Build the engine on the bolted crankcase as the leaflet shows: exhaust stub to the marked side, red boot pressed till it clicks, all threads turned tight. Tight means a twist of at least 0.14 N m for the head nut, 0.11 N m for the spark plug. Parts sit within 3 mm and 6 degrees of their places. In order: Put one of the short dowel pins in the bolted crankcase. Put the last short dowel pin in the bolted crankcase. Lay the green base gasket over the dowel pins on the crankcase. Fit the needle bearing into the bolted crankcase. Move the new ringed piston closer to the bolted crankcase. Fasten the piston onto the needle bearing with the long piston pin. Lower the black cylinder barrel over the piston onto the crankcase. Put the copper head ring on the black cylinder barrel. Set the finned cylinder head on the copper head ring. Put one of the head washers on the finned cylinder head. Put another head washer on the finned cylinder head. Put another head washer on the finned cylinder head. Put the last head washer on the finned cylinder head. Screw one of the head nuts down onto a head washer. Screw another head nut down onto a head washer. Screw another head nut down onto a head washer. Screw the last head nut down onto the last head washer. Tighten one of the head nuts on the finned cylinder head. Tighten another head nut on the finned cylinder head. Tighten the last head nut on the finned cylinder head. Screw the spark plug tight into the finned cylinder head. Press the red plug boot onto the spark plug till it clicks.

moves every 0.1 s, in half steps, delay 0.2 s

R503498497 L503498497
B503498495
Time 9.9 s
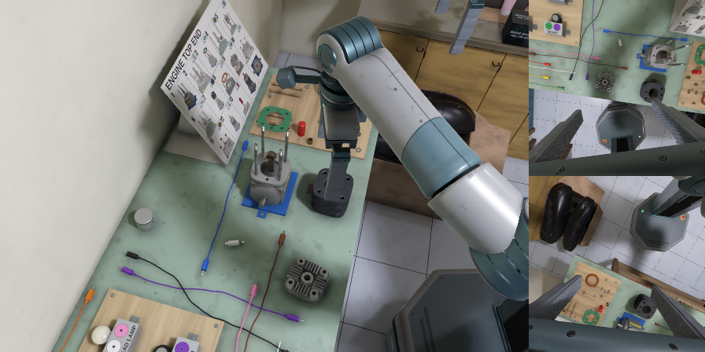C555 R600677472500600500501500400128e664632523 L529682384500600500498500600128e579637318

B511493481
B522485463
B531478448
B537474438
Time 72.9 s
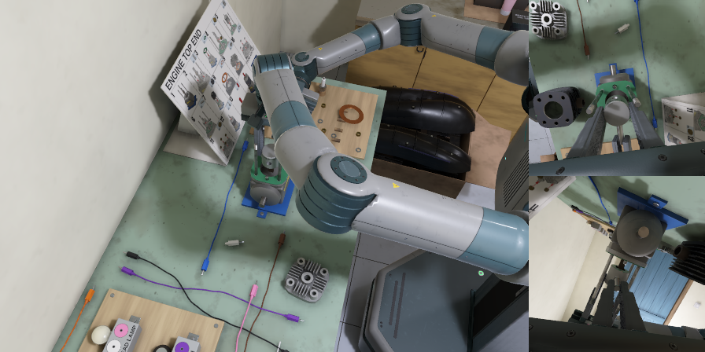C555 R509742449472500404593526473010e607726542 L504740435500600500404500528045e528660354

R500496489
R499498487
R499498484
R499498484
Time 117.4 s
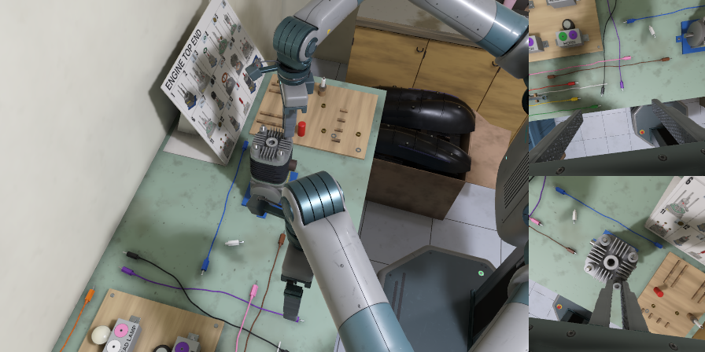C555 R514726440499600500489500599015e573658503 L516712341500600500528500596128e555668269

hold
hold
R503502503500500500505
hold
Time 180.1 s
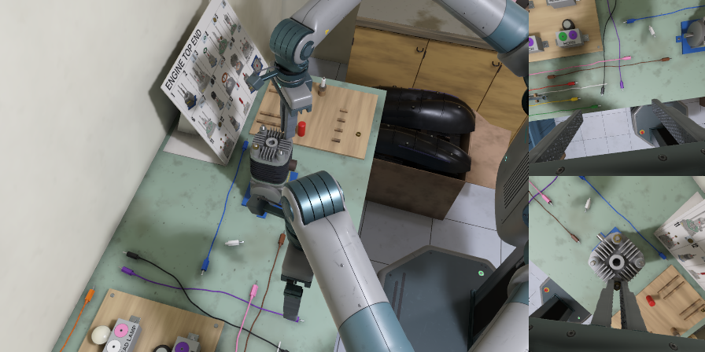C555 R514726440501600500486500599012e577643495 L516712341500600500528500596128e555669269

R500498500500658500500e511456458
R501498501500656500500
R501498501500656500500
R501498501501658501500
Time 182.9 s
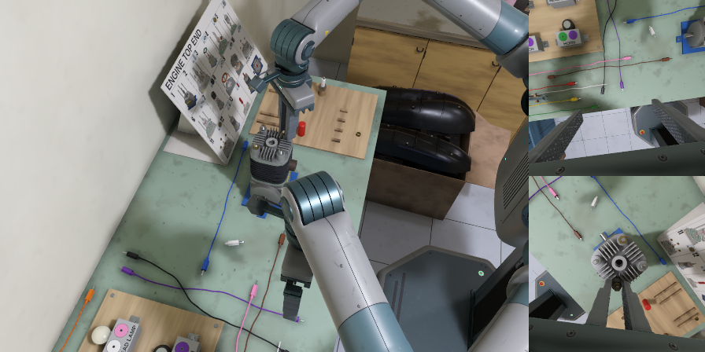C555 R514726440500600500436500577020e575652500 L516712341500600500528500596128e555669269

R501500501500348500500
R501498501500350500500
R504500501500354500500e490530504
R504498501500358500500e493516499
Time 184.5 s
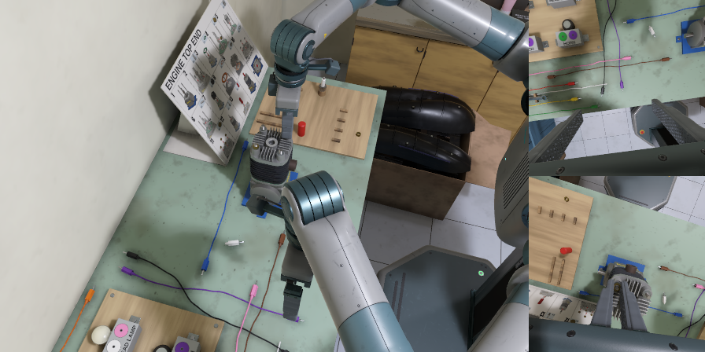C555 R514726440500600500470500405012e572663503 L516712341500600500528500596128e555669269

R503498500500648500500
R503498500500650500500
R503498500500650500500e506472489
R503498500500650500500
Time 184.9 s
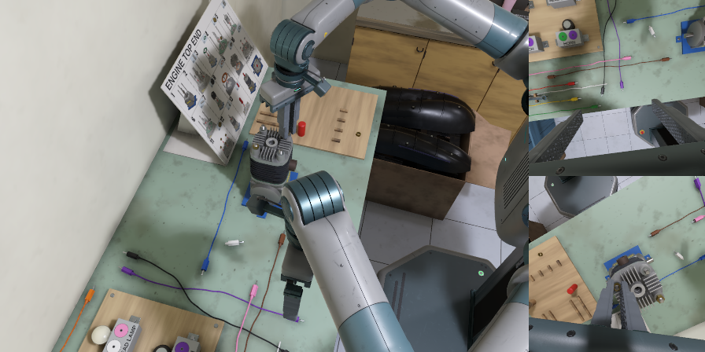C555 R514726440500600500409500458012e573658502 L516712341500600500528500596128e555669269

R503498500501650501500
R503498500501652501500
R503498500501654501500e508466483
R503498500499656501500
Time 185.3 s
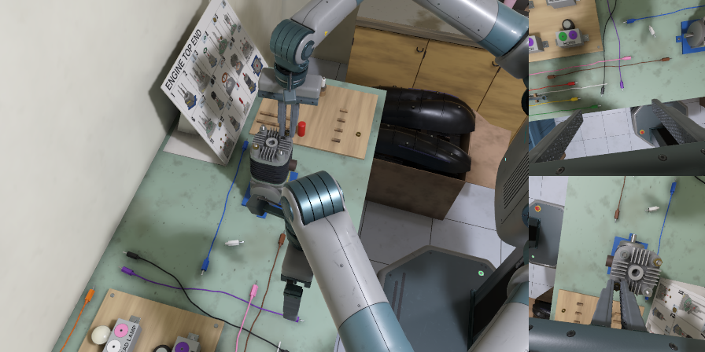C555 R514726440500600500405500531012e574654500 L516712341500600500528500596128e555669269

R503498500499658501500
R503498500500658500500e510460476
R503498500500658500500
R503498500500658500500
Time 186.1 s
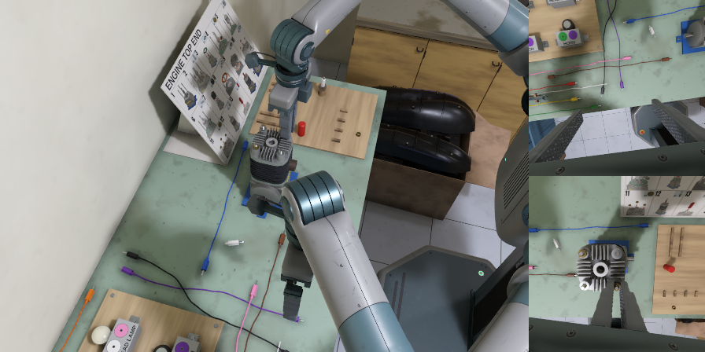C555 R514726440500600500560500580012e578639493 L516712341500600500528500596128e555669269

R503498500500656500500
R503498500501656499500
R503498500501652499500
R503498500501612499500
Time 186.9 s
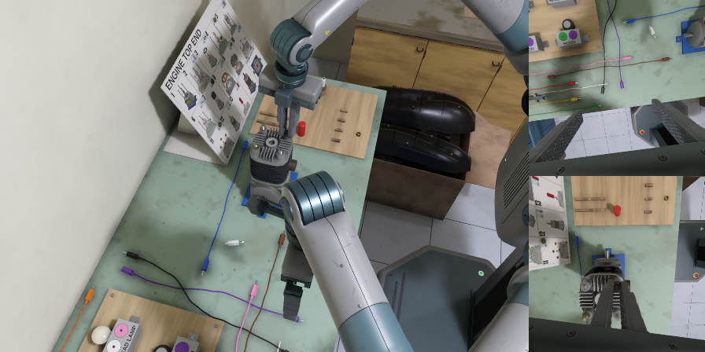C555 R514727440500600500589500455012e582628481 L516712341500600500528500596128e555669269

hold
R503498500500466500510
R503498500500430500508e485534533
R503498500500390500500e478554554
R501498504500366500500
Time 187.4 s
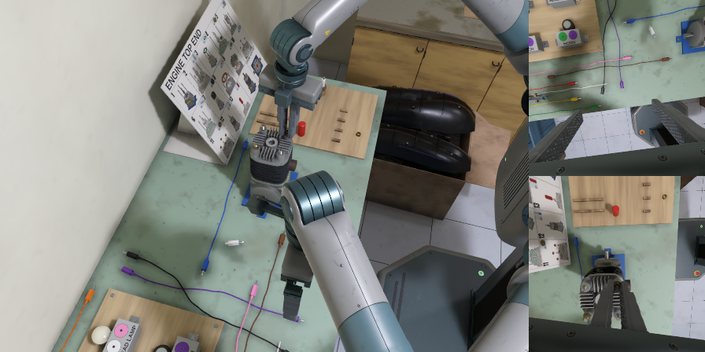C555 R514726440500600500592500462021e582629482 L516712341500600500528500596128e555669269

R501498504499352501500
R503498503499346501500
R503498500500342500500
R503498500500342500500 L503498500
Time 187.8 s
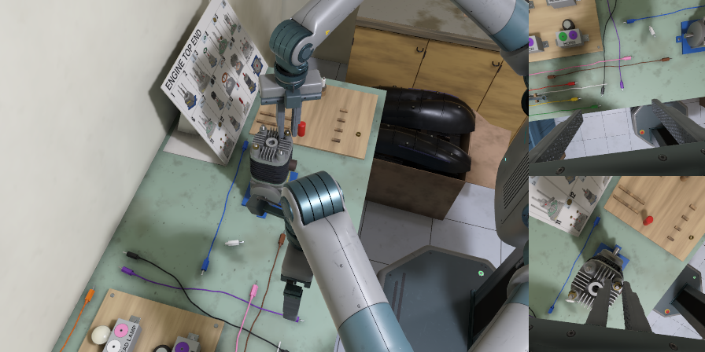C555 R513726440500600500594500535020e579638492 L516712341500600500528500596128e555669269

R501498501500342500500e483546523
R503500503500344500500
R503498503500344500500
R504500501500344500500
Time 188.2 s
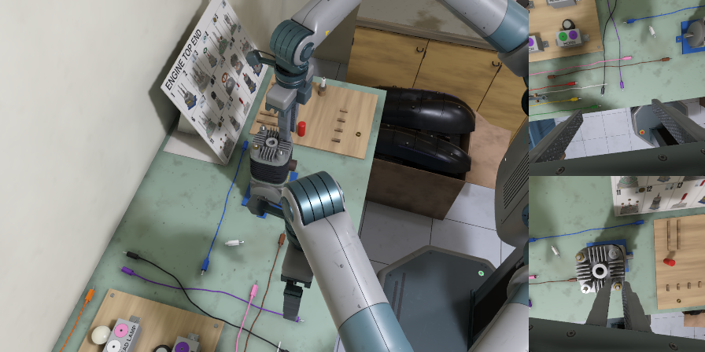C555 R513726440500600500531500595020e576645496 L516712341500600500528500596128e555669269

R504498501499344501500
R503498503499346501500e489538514
R503498503500348500500
R501498501500350500500
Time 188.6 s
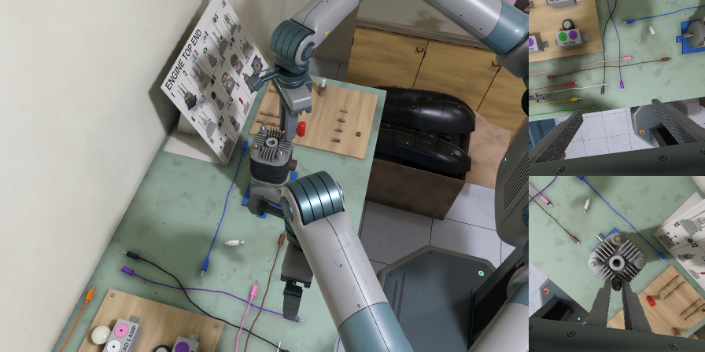C555 R514726440500600500446500584020e575652500 L516712341500600500528500596128e555669269

R503498500500350500500
R503498500500350500500
R504500501500354500500e489532503
R504498501500358500500e493516499
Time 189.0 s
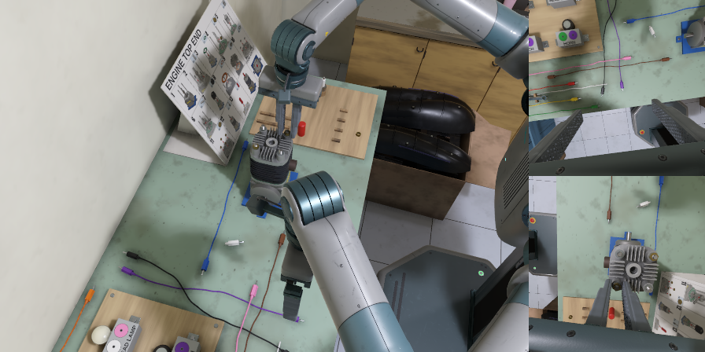C555 R514726440500600500401500513020e573658502 L516712341500600500528500596128e555669269

R503498503500360500500
R501498501500356500500
R501498501500354500500e490526499
R501500501500350500500
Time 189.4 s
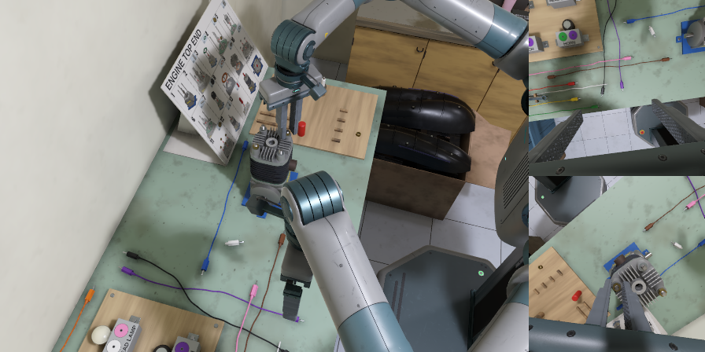C555 R514726440500600500422500437020e572661502 L516712341500600500528500596128e555669269

R503498503500364500500
R504498501500406500500
R504498501500458500480
R503498500501510501500
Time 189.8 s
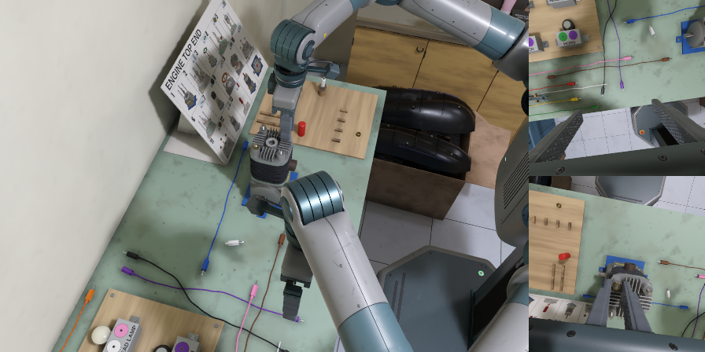C555 R514726440500600500492500400020e571665503 L516712341500600500528500596128e555669269

R503498500500552500500e500486492
R503498500500594500500
R503498500500624500500
R503498500500642500500
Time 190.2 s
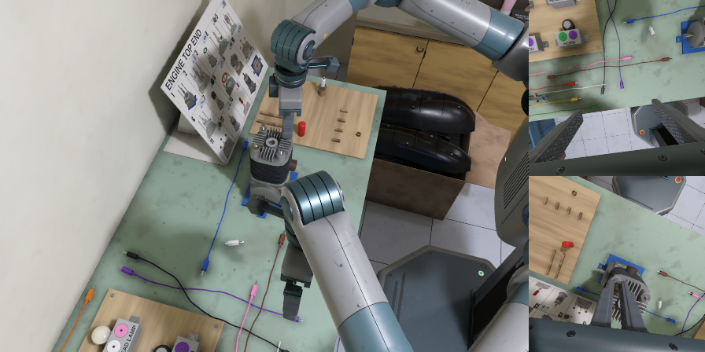C555 R514726440500600500487500401012e572663503 L516712341500600500528500596128e555669269

R503498500500646500500
R503498500500648500500
R503498500500650500500e506472489
R503498500500650500500
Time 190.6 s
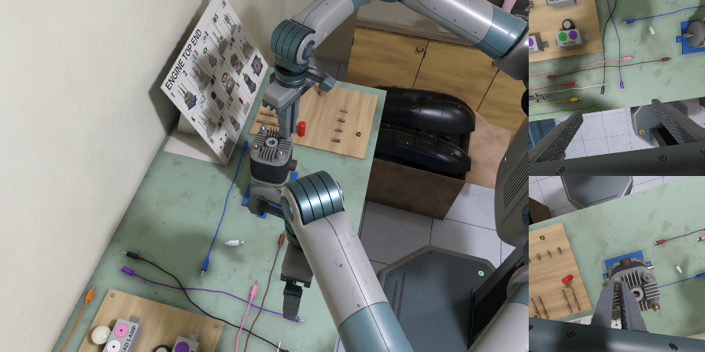C555 R514726440500600500421500439012e573659502 L516712341500600500528500596128e555669269

R503498500500650500500
R503498500500650500500
R503498500500650500500e506466483
R503498500500652500500
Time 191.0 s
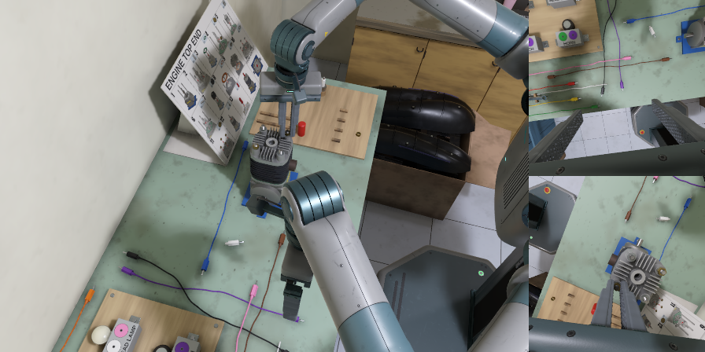C555 R514727440500600500402500520012e574654501 L516712341500600500528500596128e555669269

R503498500500654500500
R503498500500656500500
R503498500500656500500e508462475
R503498500500658500500
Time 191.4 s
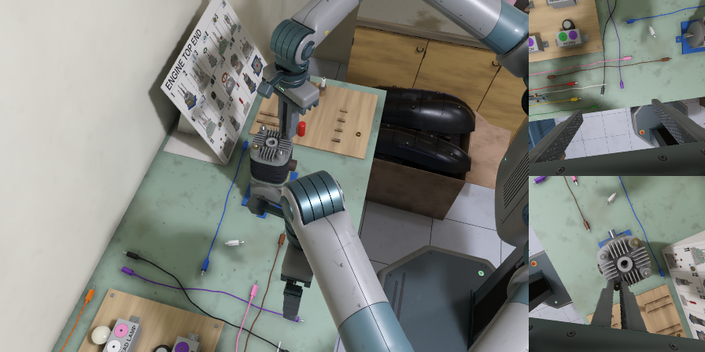C555 R514727440500600500452500588012e576648498 L516712341500600500528500596128e555669269

R503498500500658500500
R503498500500658500500
R503498500500658500500e511456460
R503498500500658500500
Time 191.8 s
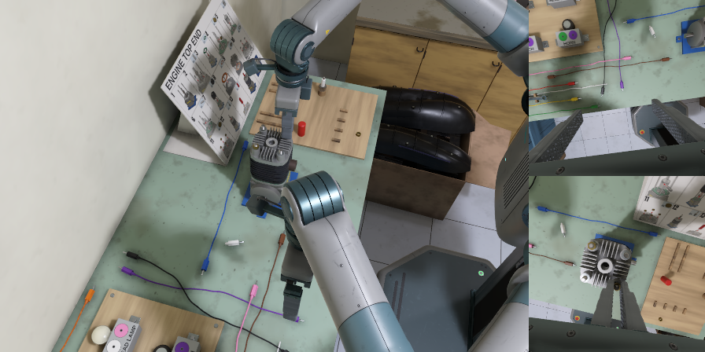C555 R514727440500600500538500592012e578641494 L516712341500600500528500596128e555669269

R503498500501658499500
R503498500500658500500
R503498500500656500500
R503498500500622500500
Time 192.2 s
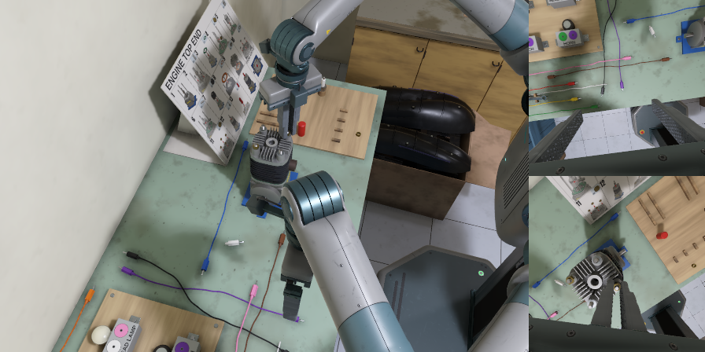C555 R514727440500600500596500527012e580633487 L516712341500600500528500596128e555669269

R503498500500572500500
R503498500500530500500
hold
hold
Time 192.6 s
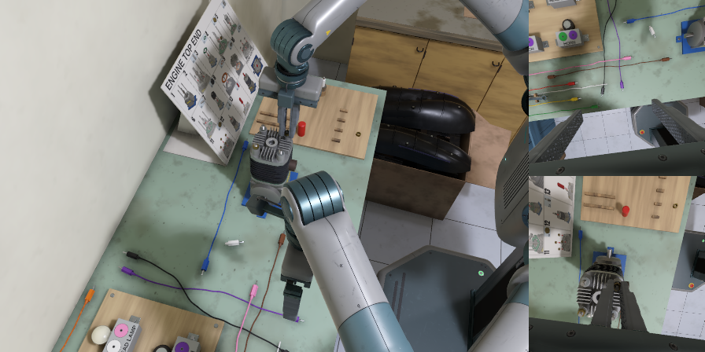C555 R514727440500600500594500465012e582629482 L516712341500600500528500596128e555669269

hold
R503498500500500500510
R503498500500500500508
hold
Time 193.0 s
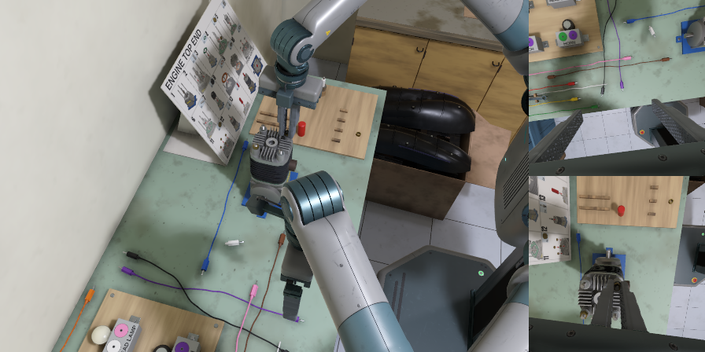C555 R514727440500600500593500463014e582628482 L516712341500600500528500596128e555669269

hold
R503494503
R503482503
R510470507500496500500
R527464518500486500500
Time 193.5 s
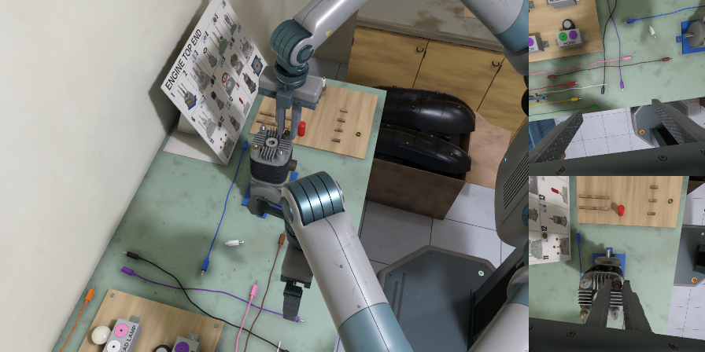C555 R514726440500600500593500463020e582628482 L516712341500600500528500596128e555669269

R550470535500470500500
R571486553500444500500e537500590
R582504565500422500500e537518613
R584518566500406500500
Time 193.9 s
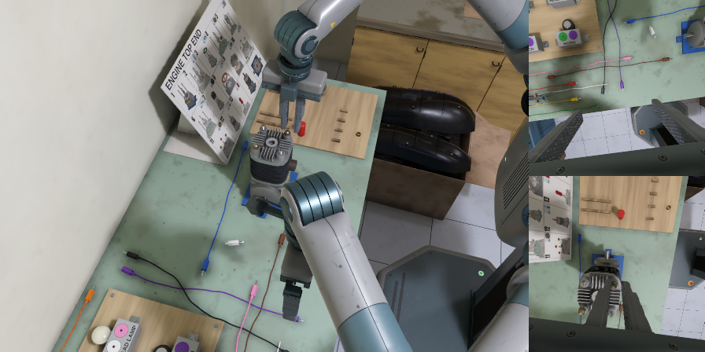C555 R518722443500600500596500472020e587625489 L516712341500600500528500596128e555669269

R578528560500400500500
R574536553500400500500
R570542549501400499504
R568548548501400499500
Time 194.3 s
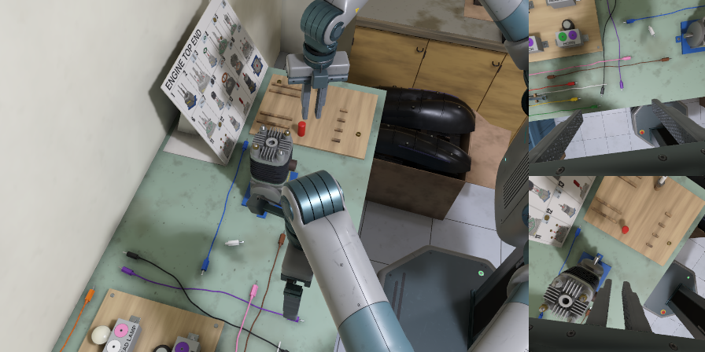C555 R531725454499600500597501524020e594630508 L516712341500600500528500596128e555669269

R567552549500400497500
R564556549499398499500e523554573
R562560548499398499500
R560562545500398500500
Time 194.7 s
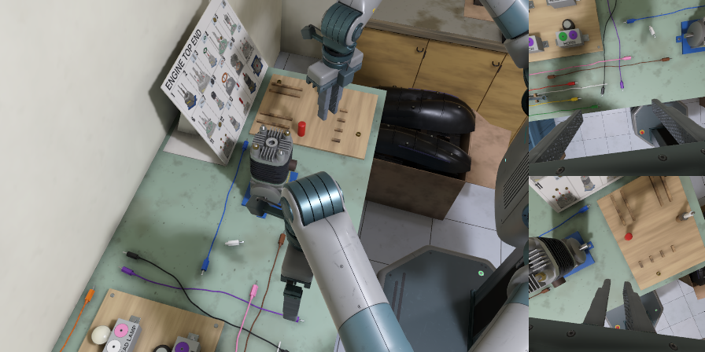C555 R542733461500600500568500573024e598638521 L516712341500600500528500596128e555669269

R557564542500400500500
R555564541500400500500
R554568539500400500500e521558552
R554570539500400500500e521556547
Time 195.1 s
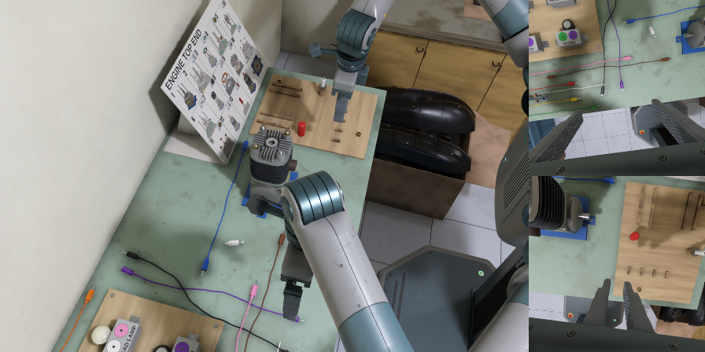C555 R551743469500600500517500599024e602647532 L516712341500600500528500596128e555669269

R553572538500400500500e520556542
R550574535500400500500e520560542
R550580535500400500500e519562538
R547586535500406500500
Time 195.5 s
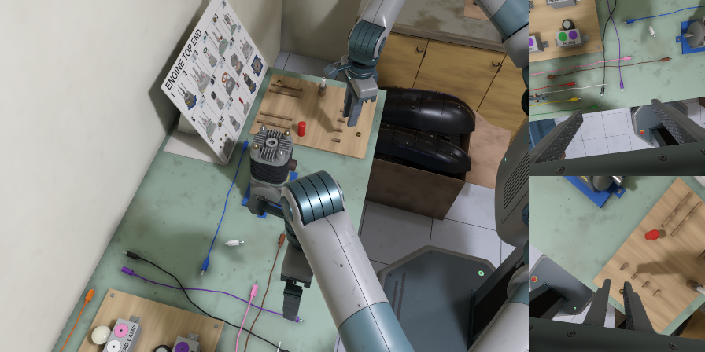C555 R559755475500600500461500592024e606656540 L516712341500600500528500596128e555669269

R544586532500420500500e519576538
R534572525500448500500e514576531
R523552517e510562524
R511528508
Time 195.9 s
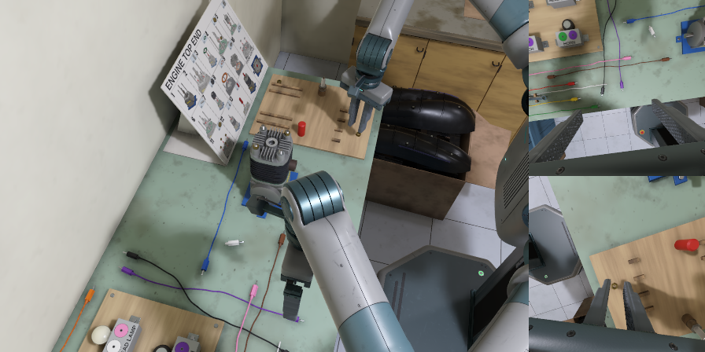C555 R566767480500600500423500564024e609664544 L516712341500600500528500596128e555669269

hold
hold
hold
R503498500
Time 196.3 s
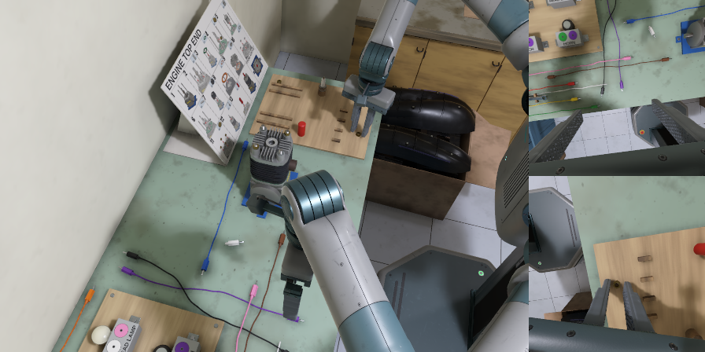C555 R569774482500600500417500555024e610672548 L516712341500600500528500596128e555669269

R503498500500500500495
R503504500
R501514499
R501518499
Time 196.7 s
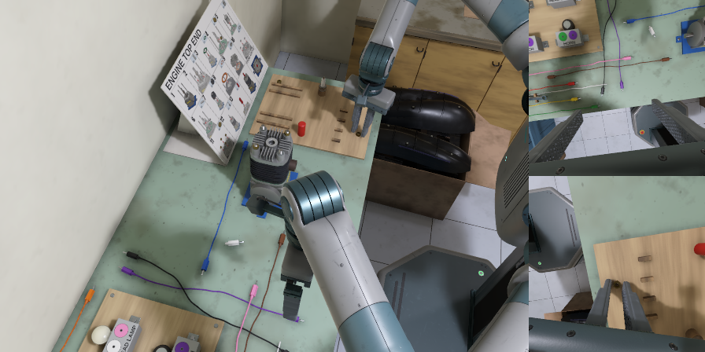C555 R569774482500600500417500555019e610672548 L516712341500600500528500596128e555669269

hold
R501506501
hold
hold
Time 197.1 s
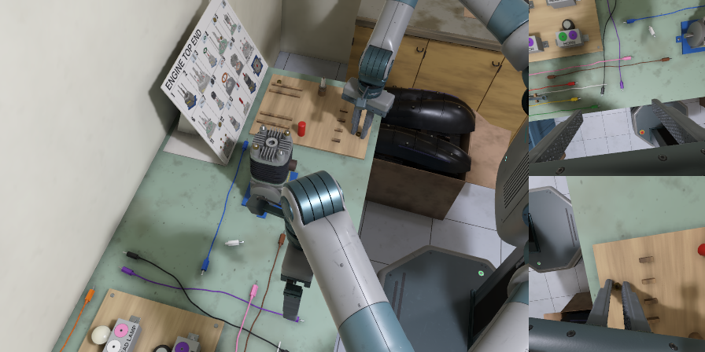C555 R569777482500600500417500555019e610674547 L516712341500600500528500596128e555669269

R503498500500500500481
hold
hold
hold
